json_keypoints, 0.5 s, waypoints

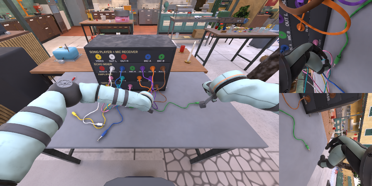R 477 -334 197, 6 -53 -85, 100 3 5, 14, tips 15 21 90, 15 58 92, 5 37 62. L 553 55 43, 7 52 -85, -100 4 -5, 0, tips 15 -32 90, 16 -47 92, 5 -36 62. Base. Head 0 35. Camera 177 -2 520, 70 0 -71, 0 -100 0
{"right": {"points": [469.5, -270.5, 298.1, 459.7, -334.7, 195.8, 493.4, -333.5, 197.4], "thumb": [14.7, 21.1, 90.3], "index": [14.6, 58.3, 91.6], "middle": [5.3, 36.6, 62.0]}, "left": {"points": [545.4, -7.2, 144.6, 543.3, 55.8, 42.1, 563.2, 55.0, 43.0], "thumb": [14.7, -31.7, 90.5], "index": [15.7, -46.8, 91.7], "middle": [5.3, -36.3, 62.0]}, "base": [0.0, 0.0, 0.000], "head": [0.000, 0.609]}

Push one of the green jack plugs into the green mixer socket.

{"right": {"points": [469.6, -270.4, 297.9, 459.8, -334.7, 195.7, 493.6, -333.6, 197.3], "thumb": [14.2, 21.3, 90.3], "index": [14.7, 58.8, 90.8], "middle": [5.3, 36.6, 62.1]}, "left": {"points": [544.7, -7.6, 103.5, 536.7, 56.2, 0.8, 570.2, 54.1, 2.4], "thumb": [13.9, -20.8, 90.4], "index": [13.7, -57.7, 91.7], "middle": [5.2, -36.9, 61.4]}, "head": [-0.002, 0.608]}
